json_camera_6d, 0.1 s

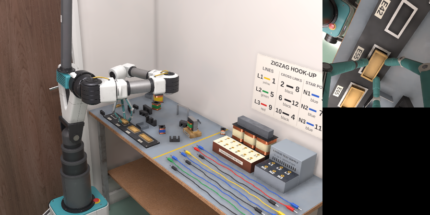R -216 72 2257, 10 90 42, 80 -32 50, 37, tips 0 -24 201, 21 13 200, -22 13 200. Base. Camera 1837, 0 -91 -42
{"arm": {"position": [-0.216, 0.072, 2.257], "rotation": [-0.588, -0.291, 0.755, 0.803, -0.325, 0.500], "gripper": 0.037, "thumb": [0.000, -0.024, 0.201], "index": [0.021, 0.013, 0.200], "middle": [-0.022, 0.013, 0.200]}, "base": [0.000, 0.000, 0.000]}

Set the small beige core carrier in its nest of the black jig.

{"arm": {"position": [-0.216, 0.074, 2.259], "rotation": [-0.588, -0.291, 0.755, 0.803, -0.325, 0.500], "gripper": 0.022, "thumb": [0.000, -0.019, 0.200], "index": [0.020, 0.009, 0.199], "middle": [-0.020, 0.009, 0.199]}, "base": [0.000, 0.000, 0.000]}
